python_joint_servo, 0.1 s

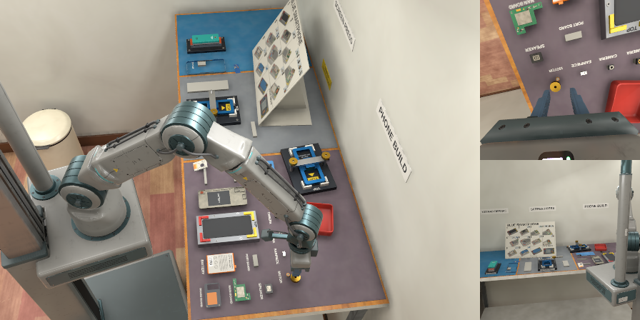R joints 28 44 -9 91 9 46 -19, 526 -316 68, 0 0 -100, 37 93 0, 39. Torso joints 561. Base. Camera 183 -794 1238, 22 58 -78, 94 -35 0
arm.servo_j([0.483, 0.761, -0.165, 1.596, 0.162, 0.801, -0.339])
arm.gripper.move(0.039)
torso.move(0.561)
base.move(0.000, 0.000, 0.000)

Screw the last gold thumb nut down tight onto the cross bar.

arm.servo_j([0.501, 0.788, -0.159, 1.571, 0.147, 0.794, -0.383])
